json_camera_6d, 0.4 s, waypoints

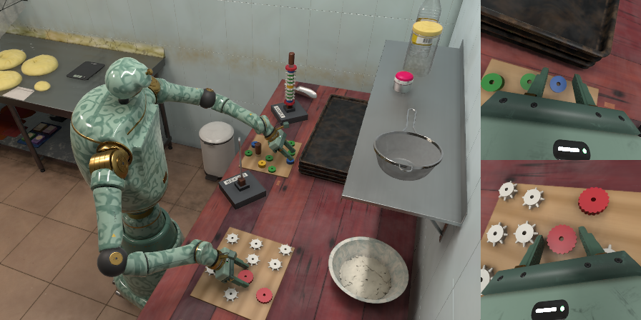R 17 419 1480, 74 51 45, 0 67 -75, 67. L 242 -28 1925, 70 64 31, -28 64 -71, 48. Base. Camera 2120, -4 -75 -66
{"right": {"position": [0.017, 0.419, 1.480], "rotation": [0.674, -0.550, -0.493, -0.004, 0.666, -0.746], "gripper": 0.067}, "left": {"position": [0.242, -0.028, 1.925], "rotation": [0.655, -0.416, -0.630, -0.277, 0.644, -0.713], "gripper": 0.048}, "base": [0.000, 0.000, 0.000]}

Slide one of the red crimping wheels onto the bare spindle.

{"right": {"position": [0.016, 0.419, 1.479], "rotation": [0.674, -0.550, -0.494, -0.004, 0.666, -0.746], "gripper": 0.051}, "left": {"position": [0.242, -0.028, 1.926], "rotation": [0.655, -0.416, -0.630, -0.277, 0.644, -0.713], "gripper": 0.048}, "base": [0.000, 0.000, 0.000]}
